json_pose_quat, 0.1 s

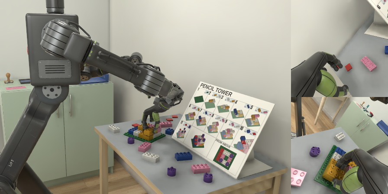R 414 76 49, -4 -1 -100, -60 80 2, 25, tips 15 26 124, 24 66 125, 7 66 124, -10 43 56, -22 41 51. L 501 317 145, 1 0 -100, -99 10 -1, 46, tips 15 -16 124, 24 -78 125, 6 -77 125, -10 -40 66, -22 -39 59. Base. Camera 68 -1175 549, 24 94 -26, 97 -24 3
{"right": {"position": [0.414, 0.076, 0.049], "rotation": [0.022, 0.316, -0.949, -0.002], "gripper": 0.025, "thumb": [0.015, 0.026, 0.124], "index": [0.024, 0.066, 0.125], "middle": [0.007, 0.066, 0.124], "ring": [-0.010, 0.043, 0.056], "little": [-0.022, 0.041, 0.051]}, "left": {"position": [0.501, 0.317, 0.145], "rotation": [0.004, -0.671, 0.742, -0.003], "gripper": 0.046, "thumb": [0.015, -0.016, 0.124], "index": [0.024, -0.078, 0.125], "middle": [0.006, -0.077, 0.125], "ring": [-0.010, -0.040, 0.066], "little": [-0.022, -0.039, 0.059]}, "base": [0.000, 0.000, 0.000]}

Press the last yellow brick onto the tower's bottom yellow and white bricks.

{"right": {"position": [0.412, 0.072, 0.031], "rotation": [0.024, 0.316, -0.948, 0.003], "gripper": 0.010, "thumb": [0.019, 0.060, 0.111], "index": [0.021, 0.048, 0.119], "middle": [0.006, 0.050, 0.118], "ring": [-0.011, 0.042, 0.056], "little": [-0.021, 0.041, 0.051]}, "left": {"position": [0.502, 0.317, 0.144], "rotation": [0.003, -0.671, 0.742, -0.002], "index": [0.024, -0.077, 0.125], "middle": [0.006, -0.078, 0.125]}}
